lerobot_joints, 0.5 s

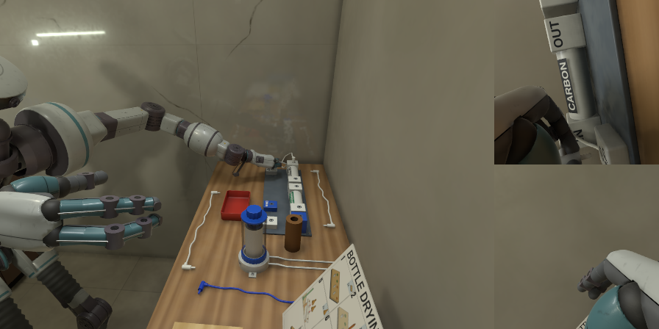R joints 75 34 -4 129 56 -77 96, 686 -140 511, 32 93 -21, 95 -32 1, 119, tips 21 -14 152, 30 130 154, 6 130 155. L joints -20 81 27 90 -11 -36 35, 609 930 68, 16 91 -38, -99 14 -8, 0, tips 23 -43 133, 27 -70 135, 9 -55 80. Torso joints 413. Base. Camera 984 -397 724, -33 84 -44, 93 37 -1
{"right_j1.pos": 74.7, "right_j2.pos": 33.5, "right_j3.pos": -4.3, "right_j4.pos": 129.1, "right_j5.pos": 55.6, "right_j6.pos": -76.8, "right_j7.pos": 95.8, "right_grip.pos": 100, "right_thumb_x.pos": 21.3, "right_thumb_y.pos": -13.6, "right_thumb_z.pos": 151.9, "right_index_x.pos": 29.9, "right_index_y.pos": 129.6, "right_index_z.pos": 153.6, "right_middle_x.pos": 5.7, "right_middle_y.pos": 130.3, "right_middle_z.pos": 154.5, "left_j1.pos": -19.5, "left_j2.pos": 81.1, "left_j3.pos": 27.0, "left_j4.pos": 90.1, "left_j5.pos": -11.0, "left_j6.pos": -36.2, "left_j7.pos": 34.7, "left_grip.pos": 0, "left_thumb_x.pos": 23.2, "left_thumb_y.pos": -42.8, "left_thumb_z.pos": 132.8, "left_index_x.pos": 27.5, "left_index_y.pos": -69.8, "left_index_z.pos": 135.0, "left_middle_x.pos": 8.5, "left_middle_y.pos": -55.3, "left_middle_z.pos": 79.6, "t1.pos": 413.5, "forward.pos": 0.0, "left.pos": 0.0, "turn_left.pos": 0.0}

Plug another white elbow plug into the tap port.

{"right_j1.pos": 74.7, "right_j2.pos": 33.5, "right_j3.pos": -4.4, "right_j4.pos": 129.1, "right_j5.pos": 55.6, "right_j6.pos": -76.8, "right_j7.pos": 95.8, "right_grip.pos": 100, "right_thumb_x.pos": 21.2, "right_thumb_y.pos": -13.5, "right_thumb_z.pos": 151.9, "right_index_x.pos": 30.0, "right_index_y.pos": 129.5, "right_index_z.pos": 153.6, "right_middle_x.pos": 5.7, "right_middle_y.pos": 130.2, "right_middle_z.pos": 154.5, "left_j1.pos": -17.9, "left_j2.pos": 82.3, "left_j3.pos": 22.7, "left_j4.pos": 88.9, "left_j5.pos": -13.1, "left_j6.pos": -36.2, "left_j7.pos": 39.4, "left_grip.pos": 0, "left_thumb_x.pos": 26.4, "left_thumb_y.pos": -62.2, "left_thumb_z.pos": 122.9, "left_index_x.pos": 31.2, "left_index_y.pos": -50.9, "left_index_z.pos": 123.6, "left_middle_x.pos": 8.6, "left_middle_y.pos": -55.4, "left_middle_z.pos": 79.5, "t1.pos": 413.5, "forward.pos": -0.1, "left.pos": 0.0, "turn_left.pos": 0.0}
